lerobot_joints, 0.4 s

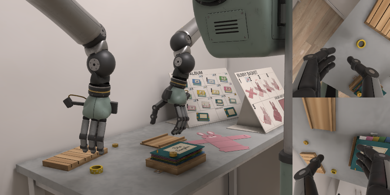R joints 90 33 -120 129 -53 -32 -9, 398 -84 109, 24 19 -95, -96 -7 -26, 86, tips 0 -56 145, 23 47 146, 0 47 146, -23 48 147. L joints 97 53 -124 131 -63 -25 -74, 398 250 122, 17 1 -98, 54 -83 8, 30, tips 0 25 145, 23 -23 146, 0 -23 146, -23 -23 147. Torso joints 825. Base. Camera -289 830 376, 64 -76 -14, -77 -64 -4
{"right_j1.pos": 89.6, "right_j2.pos": 33.1, "right_j3.pos": -119.8, "right_j4.pos": 128.6, "right_j5.pos": -53.2, "right_j6.pos": -32.4, "right_j7.pos": -9.1, "right_grip.pos": 68, "right_thumb_x.pos": 0.0, "right_thumb_y.pos": -56.1, "right_thumb_z.pos": 145.4, "right_index_x.pos": 23.0, "right_index_y.pos": 47.5, "right_index_z.pos": 146.3, "right_middle_x.pos": 0.0, "right_middle_y.pos": 47.1, "right_middle_z.pos": 146.3, "right_ring_x.pos": -23.0, "right_ring_y.pos": 47.9, "right_ring_z.pos": 146.6, "left_j1.pos": 96.5, "left_j2.pos": 53.4, "left_j3.pos": -123.7, "left_j4.pos": 131.0, "left_j5.pos": -63.0, "left_j6.pos": -25.2, "left_j7.pos": -74.2, "left_grip.pos": 24, "left_thumb_x.pos": 0.0, "left_thumb_y.pos": 24.7, "left_thumb_z.pos": 144.9, "left_index_x.pos": 23.0, "left_index_y.pos": -23.2, "left_index_z.pos": 146.5, "left_middle_x.pos": 0.0, "left_middle_y.pos": -23.1, "left_middle_z.pos": 146.4, "left_ring_x.pos": -23.0, "left_ring_y.pos": -22.9, "left_ring_z.pos": 147.0, "t1.pos": 825.2, "forward.pos": 0.0, "left.pos": 0.0, "turn_left.pos": 0.0}

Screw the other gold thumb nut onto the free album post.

{"right_j1.pos": 91.7, "right_j2.pos": 24.3, "right_j3.pos": -119.3, "right_j4.pos": 109.4, "right_j5.pos": -52.4, "right_j6.pos": -23.8, "right_j7.pos": -27.5, "right_grip.pos": 44, "right_thumb_x.pos": 0.0, "right_thumb_y.pos": -41.9, "right_thumb_z.pos": 144.8, "right_index_x.pos": 23.0, "right_index_y.pos": 29.4, "right_index_z.pos": 146.4, "right_middle_x.pos": 0.0, "right_middle_y.pos": 29.3, "right_middle_z.pos": 146.4, "right_ring_x.pos": -23.0, "right_ring_y.pos": 28.9, "right_ring_z.pos": 146.7, "left_j1.pos": 96.8, "left_j2.pos": 53.6, "left_j3.pos": -123.7, "left_j4.pos": 131.3, "left_j5.pos": -63.2, "left_j6.pos": -25.0, "left_j7.pos": -74.1, "left_grip.pos": 24, "left_thumb_x.pos": 0.0, "left_thumb_y.pos": 24.0, "left_thumb_z.pos": 144.9, "left_index_x.pos": 23.0, "left_index_y.pos": -23.1, "left_index_z.pos": 146.5, "left_middle_x.pos": 0.0, "left_middle_y.pos": -23.4, "left_middle_z.pos": 146.5, "left_ring_x.pos": -23.0, "left_ring_y.pos": -22.8, "left_ring_z.pos": 147.1, "t1.pos": 823.4, "forward.pos": -0.1, "left.pos": 0.0, "turn_left.pos": 0.0}
